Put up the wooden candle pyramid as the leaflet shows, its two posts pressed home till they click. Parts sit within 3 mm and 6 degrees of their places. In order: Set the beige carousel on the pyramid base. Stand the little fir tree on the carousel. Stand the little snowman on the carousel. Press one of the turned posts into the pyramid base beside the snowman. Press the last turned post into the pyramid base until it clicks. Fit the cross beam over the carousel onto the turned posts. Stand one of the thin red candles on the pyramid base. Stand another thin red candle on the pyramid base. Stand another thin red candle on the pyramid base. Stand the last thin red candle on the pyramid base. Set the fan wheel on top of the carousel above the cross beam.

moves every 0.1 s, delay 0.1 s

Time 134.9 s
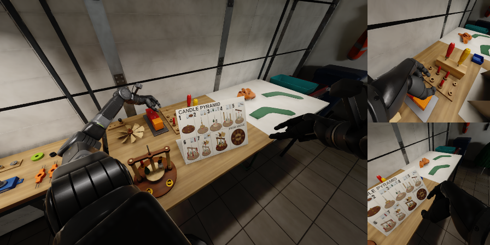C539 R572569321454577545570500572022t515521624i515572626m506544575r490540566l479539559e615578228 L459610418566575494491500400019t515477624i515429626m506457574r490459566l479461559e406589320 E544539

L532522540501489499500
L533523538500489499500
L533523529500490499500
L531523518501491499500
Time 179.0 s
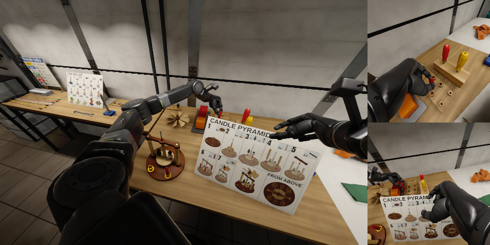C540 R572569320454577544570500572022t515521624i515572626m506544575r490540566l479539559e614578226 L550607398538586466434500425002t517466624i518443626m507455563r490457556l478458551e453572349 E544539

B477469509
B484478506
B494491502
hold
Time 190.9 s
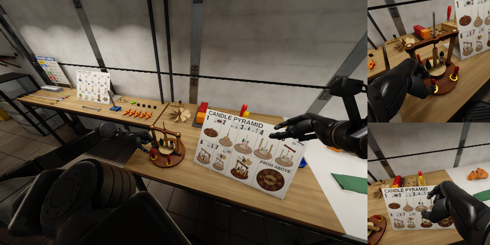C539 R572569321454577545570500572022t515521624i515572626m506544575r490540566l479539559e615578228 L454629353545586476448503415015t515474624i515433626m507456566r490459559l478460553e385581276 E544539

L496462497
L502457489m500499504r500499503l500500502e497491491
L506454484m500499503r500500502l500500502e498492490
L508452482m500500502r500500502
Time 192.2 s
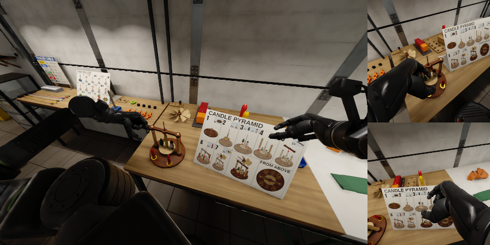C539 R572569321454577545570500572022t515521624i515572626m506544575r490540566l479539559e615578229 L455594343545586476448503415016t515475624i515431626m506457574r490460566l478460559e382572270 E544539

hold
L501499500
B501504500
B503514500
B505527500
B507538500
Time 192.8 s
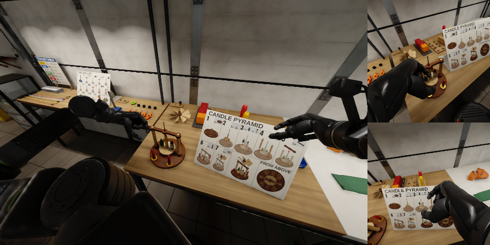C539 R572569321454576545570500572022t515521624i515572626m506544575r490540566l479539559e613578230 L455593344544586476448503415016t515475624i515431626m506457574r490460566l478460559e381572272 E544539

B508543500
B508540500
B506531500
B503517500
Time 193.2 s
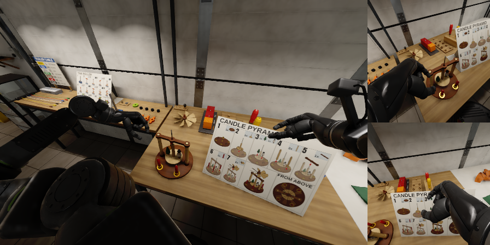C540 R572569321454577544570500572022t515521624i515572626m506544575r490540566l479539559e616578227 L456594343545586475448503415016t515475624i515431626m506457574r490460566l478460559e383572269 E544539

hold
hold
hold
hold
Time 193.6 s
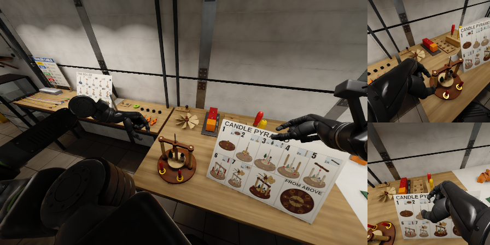C539 R573569320454577545570500572022t515521624i515572626m506544575r490540566l479539559e615579227 L456593342544586476448503415016t515475624i515431626m506457574r490460566l478460559e382571270 E544539

hold
hold
hold
hold
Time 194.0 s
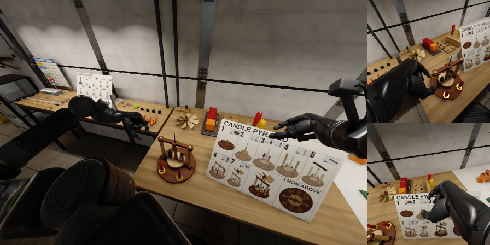C539 R572569321454577545570500572022t515521624i515572626m506544575r490540566l479539559e615578228 L455594343545586476448503415016t515475624i515431626m506457574r490460566l478460559e383572270 E544539

hold
hold
L500492501t500502500i500499500
L499482501500499500500
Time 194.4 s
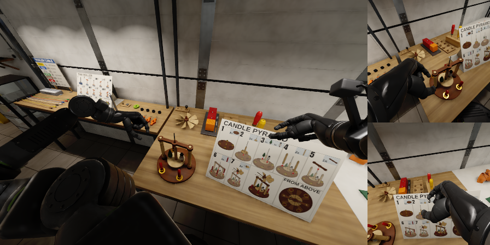C539 R572569321454577545570500572022t515521624i515572626m506544575r490540566l479539559e615578229 L455594343545586476448503415016t515475624i515431626m506457574r490460566l478460559e382572270 E544539

L499469500500498500500
L499460499499497499500
L498451499499497499500e499490512
L497446500499496499500e499488515
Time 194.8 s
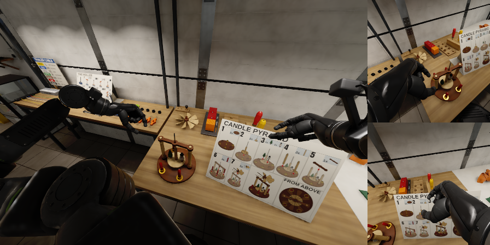C539 R572569321454577545570500572022t515521624i515572626m506544575r490540566l479539559e615578228 L454582343546586477450503413019t515477625i515430626m506457574r490460566l478460559e382568271 E544539

L497444501500496499500e499484517
L497444501500496499500e500482520
L498444501499497499500
L499444503499496499500
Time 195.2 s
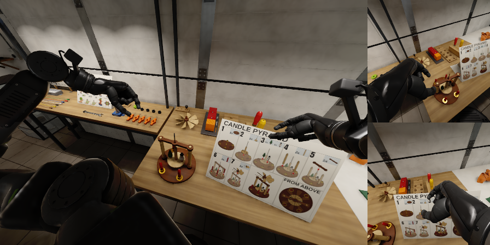C539 R572570321454577545570500572022t515521624i515572626m506544575r490540566l479539559e615579228 L453560344548585479455504411019t515477625i515430626m506457574r490460566l478460559e381563278 E544539

L502446509499496499500
L505447517499495499500
L511455528499495499500
L516465537499494499500
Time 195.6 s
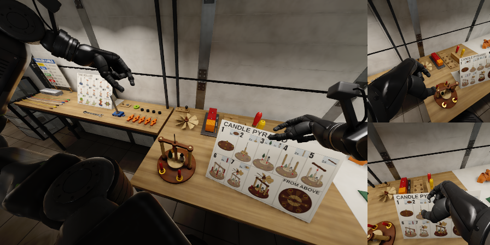C539 R572570321454577545570500572022t515521624i515572626m506544575r490540566l479539559e615579228 L453538348550584481461503408019t515477625i515430626m506457574r490460566l478460559e384553291 E544539

L521480545500494499500
L523492550500494499500
L524502551500495499500
L524509550500496499500
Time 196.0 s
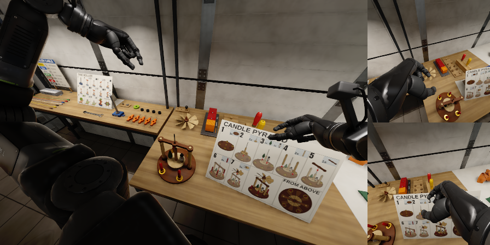C539 R572570321454577545570500572022t515521624i515572626m506544575r490540566l479539559e615579228 L459528365553584485469502405019t515477625i515430626m506457574r490460566l478460559e391546309 E544539

L525512549500496499500
L524514549501495499500e540528550
L524515549501495499500e553538554
L525515549500496500500
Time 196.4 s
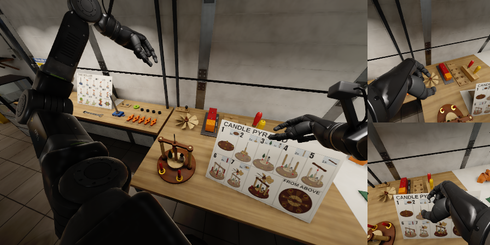C539 R572570321454577545570500572022t515521624i515572626m506544575r490540566l479539559e615579228 L469532386555582487474502403019t515477625i515430626m506457574r490460566l478460559e403551327 E544539

L525514548500496500500
L525515547501496500500
L523519545501495500500
L521524543501495500500
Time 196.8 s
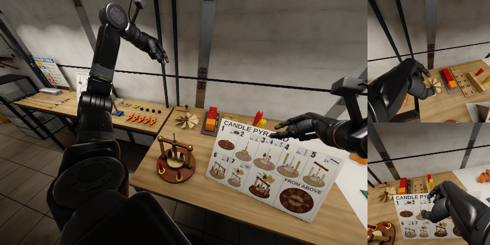C539 R572569321454577545570500572022t515521624i515572626m506544575r490540566l479539559e614578228 L478538406557582489479501402019t515477625i515430626m506457574r490460566l478460559e423560342 E544539

L518532539501495500500
L515539534501495500500
L511546526501494500500
L508549518501495500500
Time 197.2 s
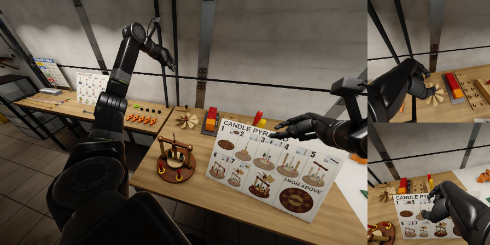C539 R572569321454577545570500572022t515521624i515572626m506544575r490540566l479539559e614578228 L486551422558581492485501401019t515477625i515430626m506457574r490460566l478460559e432563346 E544539

L505552511501495500500
L503553507501496499500
L502554505500496499500
L501554505500496499500
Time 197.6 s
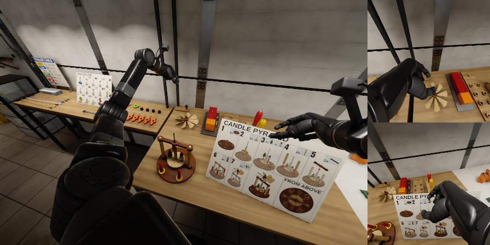C539 R572569321454577545570500572022t515521624i515572626m506544575r490540566l479539559e614578228 L489573429559581496492501400019t515477625i515430626m506457574r490460566l478460559e428572343 E544539

L502554504500496499500
L502554504500496500500
L502554504500496500500
L502554504500496499500
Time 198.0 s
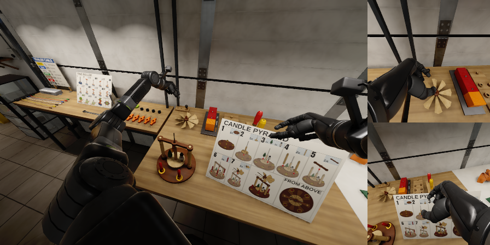C539 R572569321454577545570500572022t515521624i515572626m506544575r490540566l479539559e614578228 L489597432560580499497501400019t515477625i515430626m506457574r490460566l478460559e425580340 E544539

L502553504500496499500e506518495
L503552504500496500500
L508547503500496500500
L513540501500497499500
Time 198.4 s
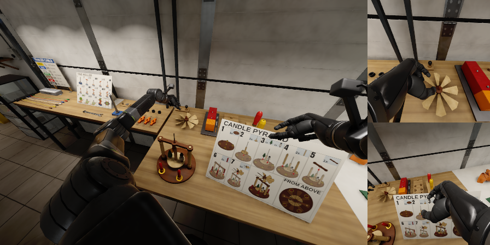C539 R572569321454577545570500572022t515521624i515572626m506544575r490540566l479539559e614578228 L490620434561579502503500400019t515477625i515430626m506457574r490460566l478460559e428589338 E544539

L513526500500497500500
L510515500
L506505499
hold
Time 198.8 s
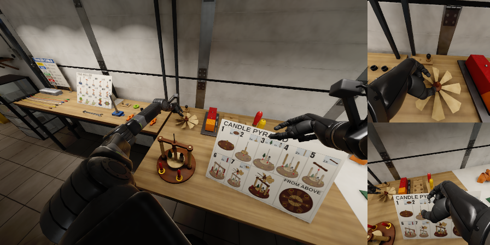C539 R572570321454577545570500572022t515521624i515572626m506544575r490540566l479539559e614578228 L495633435561579504507500400019t515477625i515430626m506457574r490460566l478460559e434595337 E544539

hold
hold
L500498499
L500499499
L504503499
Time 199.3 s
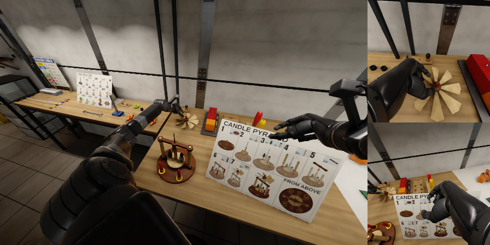C539 R572569321454577545570500572022t515521624i515572626m506544575r490540566l479539559e614578228 L496634435561579504507500400019t515477625i515430626m506457574r490460566l478460559e434595337 E544539

L508508498
L511512498
L511513499t500496500i500505500
L510512499t500494500i500507500
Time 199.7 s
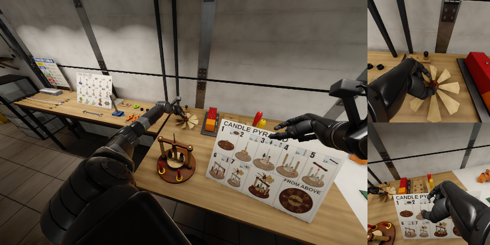C539 R572569321454577545570500572022t515521624i515572626m506544575r490540566l479539559e614578228 L499638435561579504507500400018t515477625i515430626m506457574r490460566l478460559e437597337 E544539

L508509499i500507500
Lt500495500i501507500
Lt500496500i501507500
L500498498t500496500i501507500
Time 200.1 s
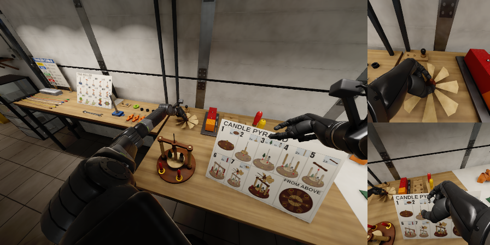C539 R572570321454577545570500572022t515521624i515572626m506544575r490540566l479539559e614578228 L501641435561579504507500400007t515470625i516439626m506457574r490460566l478460559e440599337 E544539

Lt500495500i501507500
Lt499498500i500504499
Lt501490497i502513495m500500499r500500499
Lt502480492i504521490m500500497r500500497l500500498
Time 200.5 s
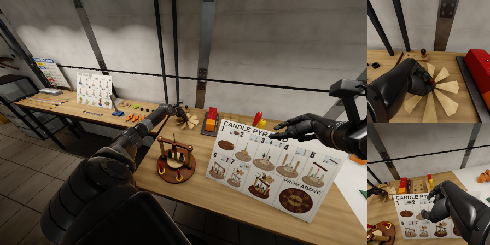C539 R572569321454577545570500572022t515521624i515572626m506544575r490540566l479539559e614578228 L502641435561579504507500400004t515469625i516443627m506457574r490460566l478460559e440599337 E544539

L501497499t503473489i505526487l501500497
L500491499i505524488m500500497r500500497
L500484499i505525488m500500497r500500497l501499498
L499477499m500500497r500500497l500500498
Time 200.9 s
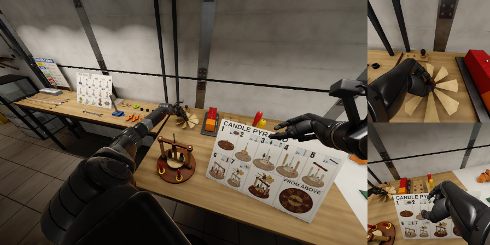C539 R572570321454577545570500572022t515521624i515572626m506544575r490540566l479539559e614578228 L502640435561579504507500400002t516467624i516444625m506456570r490460562l479460556e440598337 E544539

L500473498m500500497r500500497l500500498
L500475498
L500481498m500500497r500499497l500499498
L500489499
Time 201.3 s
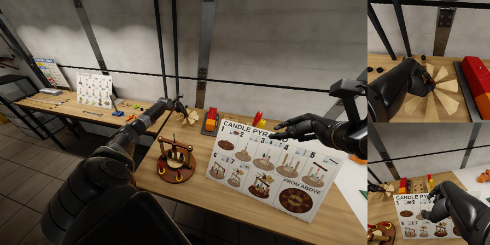C539 R572569321454577545570500572022t515521624i515572626m506544575r490540566l479539559e614578228 L502631435561579504507500400002t516467624i516444626m507456567r490460559l479460554e438596338 E544539

L500494499m500500497l500499498
hold
Lm500499498r500499499l500499498
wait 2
Lr499498499
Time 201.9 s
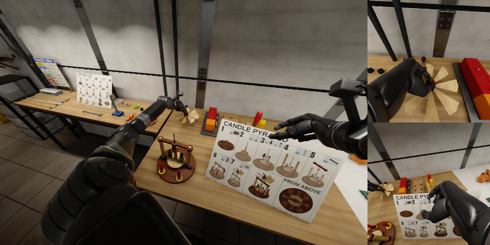C539 R572569321454577545570500572022t515521624i515572626m506544575r490540566l479539559e614578228 L501629435561579504507500400003t516467624i516444626m507455563r490458556l478458550e437595339 E544539

hold
L499498498
hold
hold
L500498498
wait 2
L499492493500502500500
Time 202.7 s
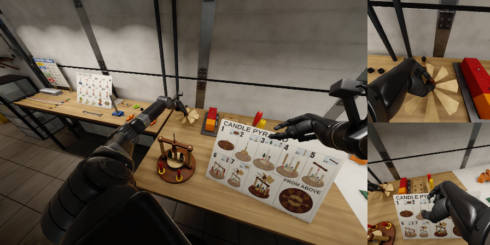C539 R572569321454577545570500572022t515521624i515572626m506544575r490540566l479539559e614578228 L501629435561579504507500400003t516467624i516444626m507455563r490457556l478458550e437595339 E544539

L498485487500504500500
L496475479500506500500
L496467473500509499500e471484495
L495461467500511499500
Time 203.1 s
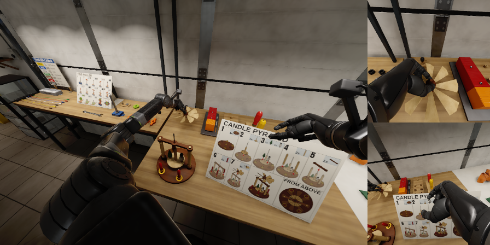C539 R572569321454577545570500572022t515521624i515572626m506544575r490540566l479539559e614578228 L500622429561579500500500400002t516467624i516444626m507455563r490457556l478458550e431593337 E544539

L495458464500512500500
L495455462500513500500
L494455462500513500500
L494455462500513500500
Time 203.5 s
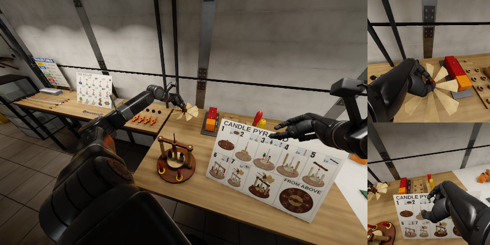C539 R572569321454577545570500572022t515521624i515572626m506544575r490540566l479539559e614578228 L498605415560579490484500401002t516467624i516445626m507455563r490457556l478458550e418582334 E544539

L494456462500513500500
L495458461499513500500e482481489
L496461459499514500500
L494465456499514499500
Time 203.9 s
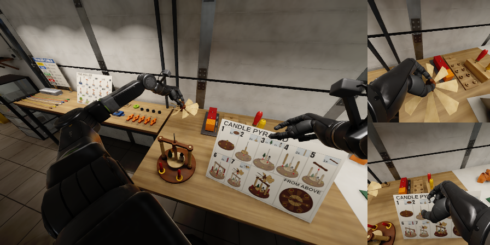C539 R572569321454577545570500572022t515521624i515572626m506544575r490540566l479539559e615579228 L496589399557579480467500406002t516467624i516445626m507455563r490457556l478458550e408571330 E544539

L492470452500514499500
L491475449500514500500
L492480447500514500500
L492486445499513500500
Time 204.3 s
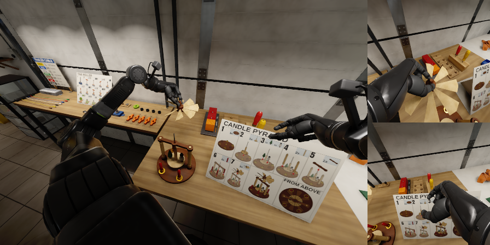C539 R572570321454577545570500572022t515521624i515572626m506544575r490540566l479539559e614579228 L493577379553579470449501414002t516467624i516445626m507455563r490457556l478458550e407580326 E544539

L492490444499513500500
L492492444499513500500
L493495447499513501500
L494502455499513501500
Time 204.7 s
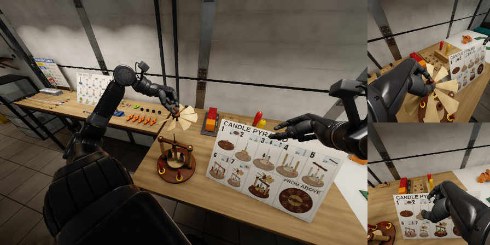C539 R572570321454577545570500572022t515521624i515572626m506544575r490540566l479539559e615579228 L489574356547579461435501424002t516467624i516445626m507455563r490457556l478458550e408590322 E544539

L496510466500512500500
L498515480500509500500
L500515491499506500500
L500510498499503500500
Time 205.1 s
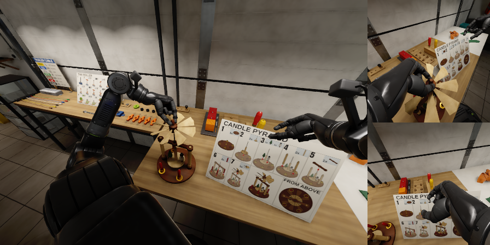C539 R572569321454577545570500572022t515521624i515572626m506544575r490540566l479539559e614579228 L488578344540580455425501434003t516467624i516445626m507455563r490457556l478458550e409597318 E544539

hold
hold
hold
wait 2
L501499500e497497500
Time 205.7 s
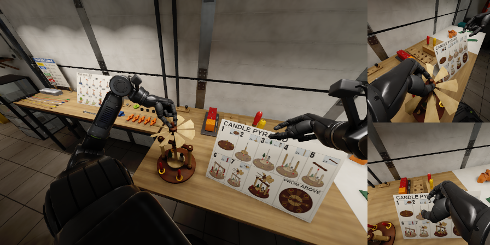C539 R572569321454577545570500572022t515521624i515572626m506544575r490540566l479539559e614579228 L487580344540579453424500435002t516467624i516445626m507455563r490457556l478458550e409599316 E544539

hold
L501499499
hold
hold
hold
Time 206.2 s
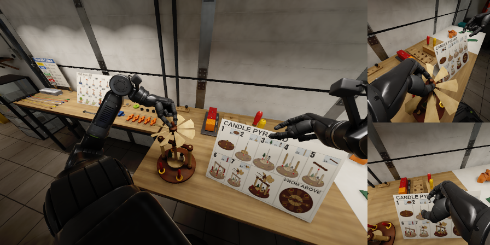C539 R572569321454577545570500572022t515521624i515572626m506544575r490540566l479539559e614578228 L488580344540579454424500435002t516467624i516445626m507455563r490457556l478458550e408598316 E544539

L502500499
L503502500
L502503500
L501503499
L500504499
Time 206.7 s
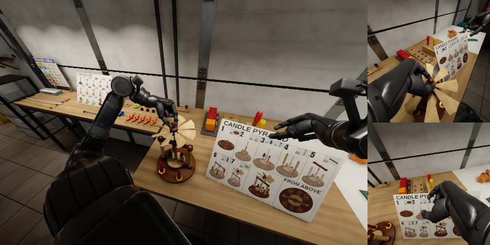C539 R572569321454577545570500572022t515521624i515572626m506544575r490540566l479539559e614578228 L488581344540579453424500435002t516467624i516445626m507455563r490457556l478458550e408598316 E544539

L501504499
L501504499
L501504499
L500504499
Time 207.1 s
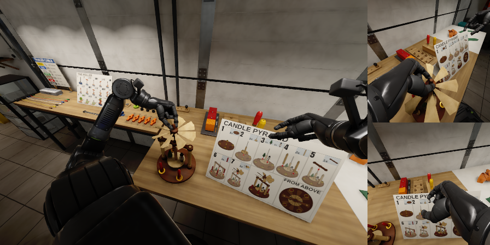C539 R572569321454577545570500572022t515521624i515572626m506544575r490540566l479539559e614578228 L488583344540579454424500435002t516467624i516445626m507455563r490457556l478458550e408600315 E544539

L500504499
L501504499
L501504499
L501504499
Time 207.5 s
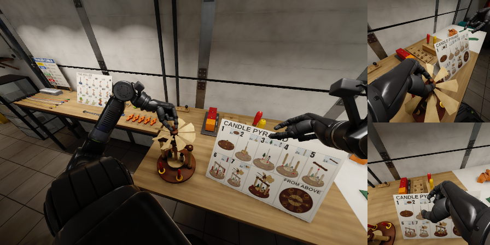C539 R572569321454577545570500572022t515521624i515572626m506544575r490540566l479539559e614578228 L488585344540579454424500435002t516467624i516445626m507455563r490457556l478458550e409601314 E544539

L500504499
L500504499
L501503499
L501502499
